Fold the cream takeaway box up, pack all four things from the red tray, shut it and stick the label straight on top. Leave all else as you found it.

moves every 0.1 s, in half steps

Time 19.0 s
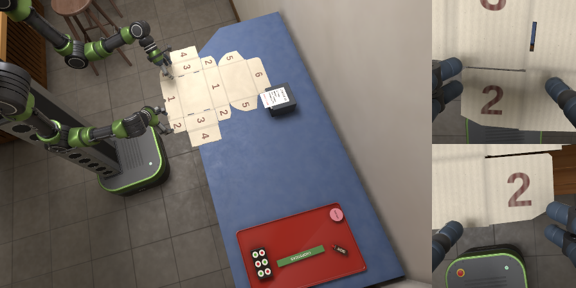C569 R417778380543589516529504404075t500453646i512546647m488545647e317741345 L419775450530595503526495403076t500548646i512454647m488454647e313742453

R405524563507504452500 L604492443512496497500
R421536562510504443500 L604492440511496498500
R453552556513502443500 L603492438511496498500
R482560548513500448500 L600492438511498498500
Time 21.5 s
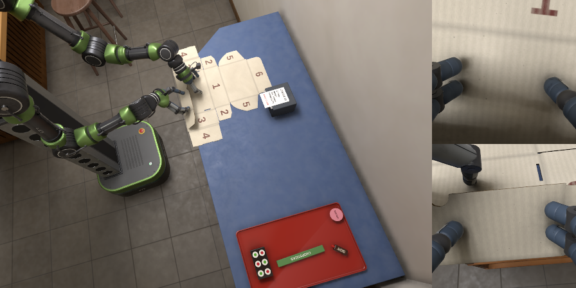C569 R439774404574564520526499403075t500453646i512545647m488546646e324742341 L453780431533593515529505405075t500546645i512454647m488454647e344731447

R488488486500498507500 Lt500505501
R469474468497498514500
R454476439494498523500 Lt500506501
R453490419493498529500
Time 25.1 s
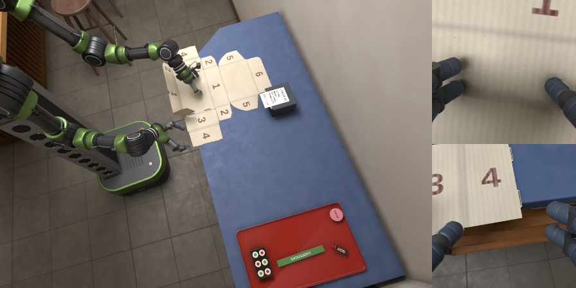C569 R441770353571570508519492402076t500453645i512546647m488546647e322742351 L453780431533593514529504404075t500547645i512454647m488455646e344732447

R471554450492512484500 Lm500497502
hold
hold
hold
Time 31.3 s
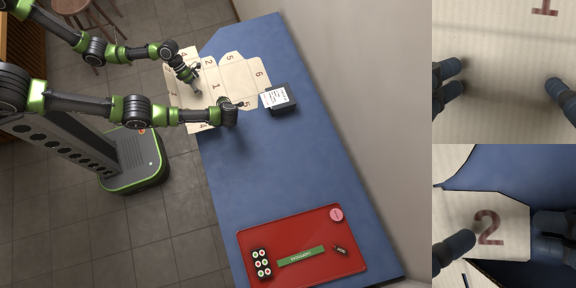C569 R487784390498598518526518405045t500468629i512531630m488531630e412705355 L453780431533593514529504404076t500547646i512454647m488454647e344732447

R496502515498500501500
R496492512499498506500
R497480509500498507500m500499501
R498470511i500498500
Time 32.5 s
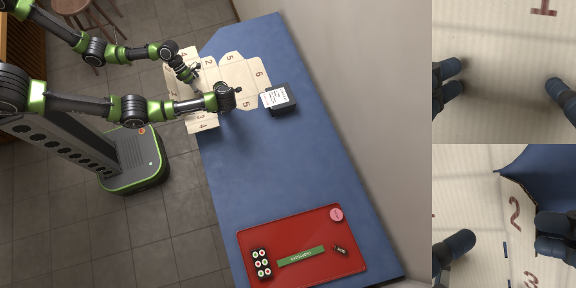C569 R485769399496598517527517405045t500468629i512531629m488531629e407711359 L453780431533593515530504405077t500548645i512454647m488453647e344732447

R523512458516500494500i500495500
R533536430520500494500i500500501m500497501
R532560428521500491500i500504501m500503501 Lt500510500
R528574445521500488500m500505501 Lt500509500
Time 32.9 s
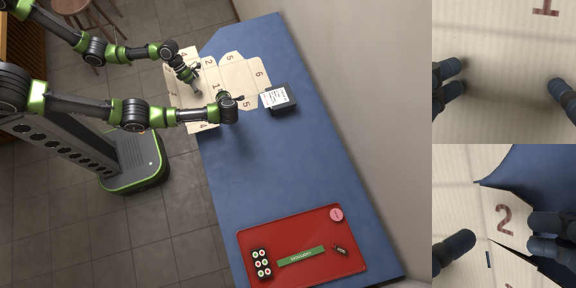C569 R489773391500596527528526408042t500468629i512528630m488526630e410708353 L453780431533593515530505405078t500549645i512454647m488454647e344732447

R514564478517500489500
R503544508 Lt500509500
R491522537 Lt500509500
R486510555t500502500i500498501m500497500
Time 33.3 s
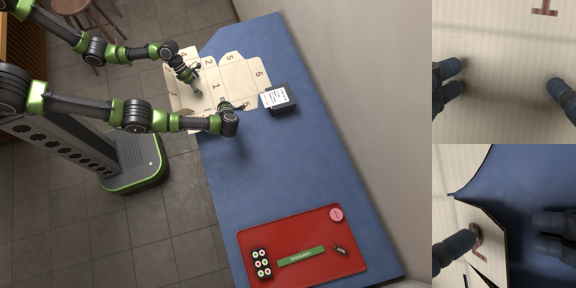C569 R491782390504594534529532410045t500468629i512530630m488531631e413704351 L453780431533593514530504405078t500549645i512454647m488454647e344732447

R487496552491502501500t500505500i500496501m500495500 Lt500508500
R491482537484500501500i500495500m500495500
R497474524481500501500t500505500i500495500m500495500
R496472519483500499500t500505500i500495500m500495500
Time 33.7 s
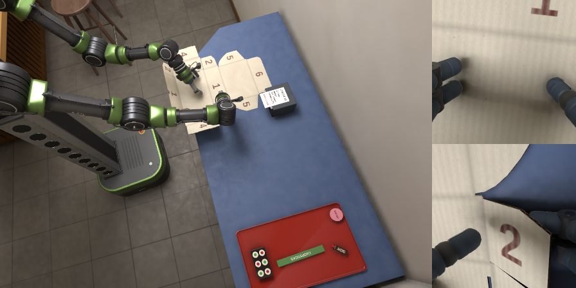C569 R489780397504596527529525408035t500473629i512526631m488525631e409709356 L453780431533593514530504405077t500549645i512454647m488454647e344732447

R496474519484502498500t500505500i500499500m500495500 Lt500507501
R494476523486502497500t500505500i500501500m500495500
R493480526488502496500t500505500m500498500
R493484529488502496500t500505500m500500499 Lt500507500m500493500
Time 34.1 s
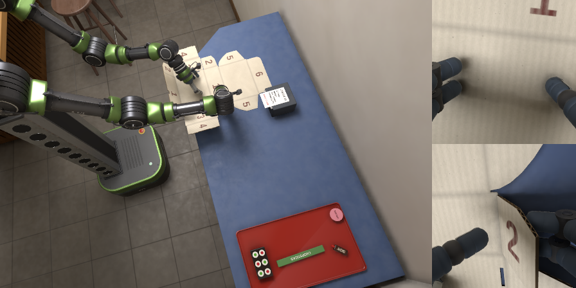C569 R488775400506598519528516405027t500479629i512525631m488521631e406713359 L453780431533593514529504404077t500548646i512454647m488453647e344732447

R494488528488502496500t500505500m500501499 Lm500494500
R495492525486502497500t500505500 Lt500498500i500503500m500501500
R497496517486500497500t500505500 Lt500493500i500505500m500505501
R499500506486500497500t500505500 Lm500506501
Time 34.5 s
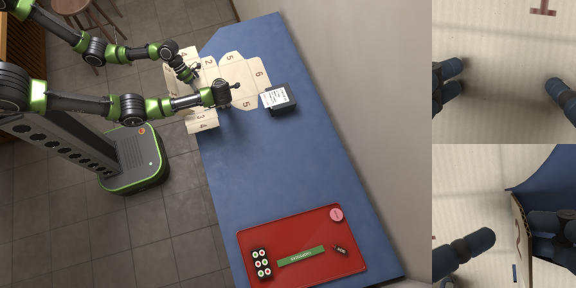C569 R487774404508599511528508404022t500485629i512526631m488524631e404714362 L453780431533593514529504404076t500547645i512456647m488452646e344732447

R502502499488500496500t500505500 Lt500495500i500502500m500506501
R504502495488502496500t500505500 Lt500496501i500499500m500505501
R503502493t500505500 Lt500498501i500498500
R502502492t500505501m500499500 Lm500504501
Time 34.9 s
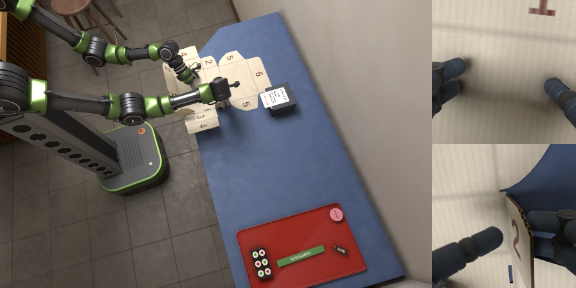C569 R487774403510599504527501404016t500491629i512526631m488524631e403714363 L453780431533593514529504405075t500546645i512458647m488452646e344732447

Rt500502499i500497499m500497499 Lt500499501i500498500
R502504496t500506495i500493497m500493497 Li500498500
Rt500510490i500488495m500488495 Lm500503501
R501502502t500511490i500488495m500487494
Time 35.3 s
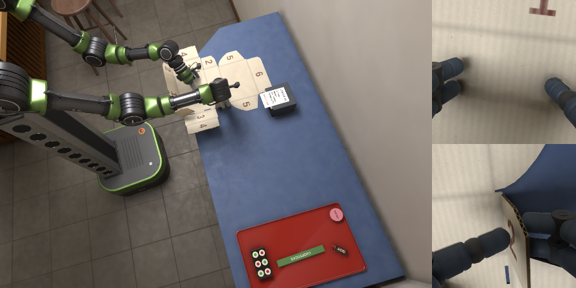C569 R487774402510599503527501404003t500498625i512520628m488518629e403714363 L453780431533593514529504405076t500547645i512456647m488452646e344732447

Rt500507494m500491496 Lt500499501i500499500
Rt500507497i500492498m500490497
hold
Rt500508496
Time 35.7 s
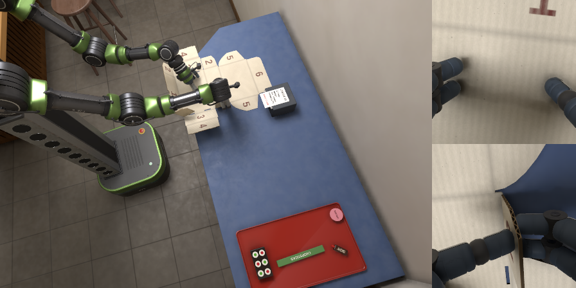C569 R487774402510599503527501404000t500501623i512516628m488515629e403714363 L453780431533593514529504405076t500547645i512455647m488452646e344732447

R485490503501500490500t500509495i500491496m500489495
R463476503504500478500i500490496
R442470500508500466500t500509494m500488494
R428474497512500461500
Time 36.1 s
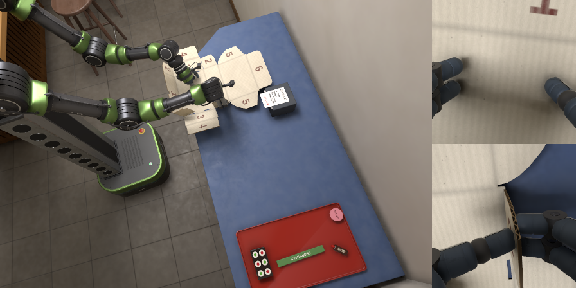C569 R483771403521598506527500404000t500502625i512516628m488516630e393724361 L453780431533593514529504404076t500547645i512455647m488452646e344732447

R422486495512500461500
R418498490512500461500t500510492i500490496m500487492
R421514486511500459500
R424528483513500458500 Lt500500501
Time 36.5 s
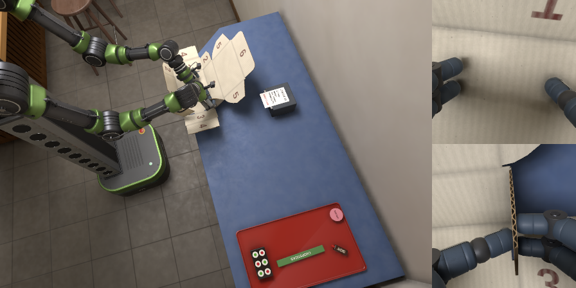C569 R471769401545588512527500404000t500501626i512516628m488515630e369737356 L453780431533593514529504404076t500547645i512455647m488452646e344732447

R438536486510500464500
R453540491508500473500
R467542493507498481500
R473544496504498485500
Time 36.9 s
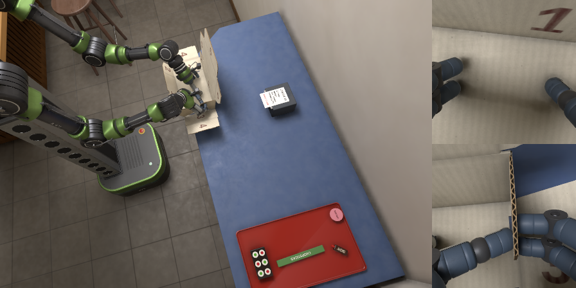C569 R463774399562577517527499404000t500501625i512516628m488515630e351742351 L453780431533593514529504404076t500547645i512455647m488452646e344732447

R482536498503500491500
R491526501502500496500
hold
hold
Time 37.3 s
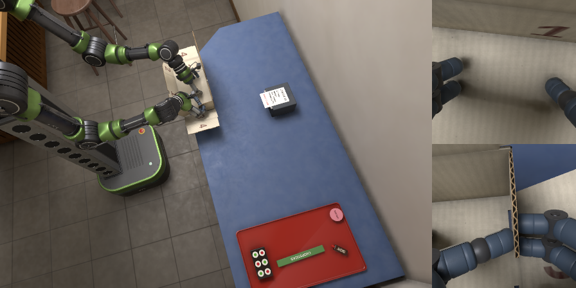C569 R462776398566573518527499404000t500502625i512516628m488516630e347742350 L453780431533593514529504404076t500547645i512455647m488452646e344731447

hold
L491502511
L488474525502500503500
L483466557501502497500
L480468588495506489500t500499500i500499500m500499500
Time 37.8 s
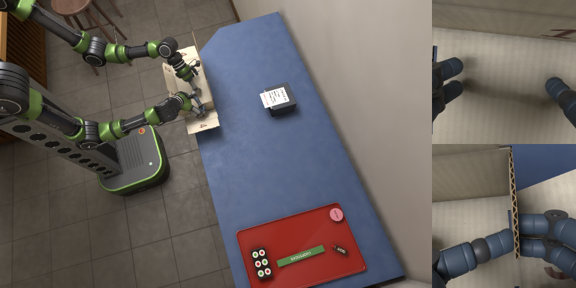C569 R462776398566573518527499404000t500502624i512516628m488516629e346743349 L452777435533593514529505404075t500547646i512455647m488455647e343733448

L471484611493506486500m500499500
L472492620492506484500
L473498622492506484500
L475500620492506484500
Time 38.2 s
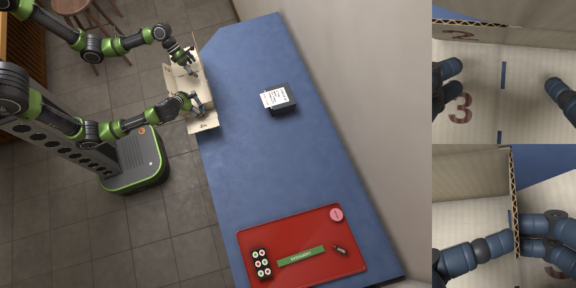C569 R462776398566573518527499404000t500502624i512516628m488516629e347742350 L448775452540591509526498403076t500547646i512455647m488454647e335736456

L472500620492506484500
L474500619492506484500
L479500620493506486500
L491500616493506486500
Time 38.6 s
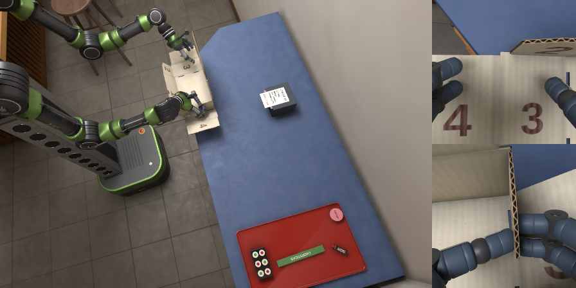C569 R462776398566573518527499404000t500502624i512516628m488516629e347742350 L443775476550586502521490403076t500547646i512455647m488454647e331737462

L525500601494504487500
L558500579497504488500
L583502541
L587504504501500494500
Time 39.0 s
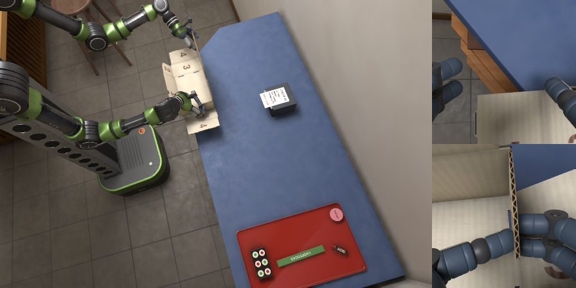C569 R462776398566573517527499404000t500502624i512516628m488516629e347742349 L451775491557582497517485403076t500547646i512455647m488454647e339732471

L566504458
L533504430
L484502436503500498500
L444500456502498496500
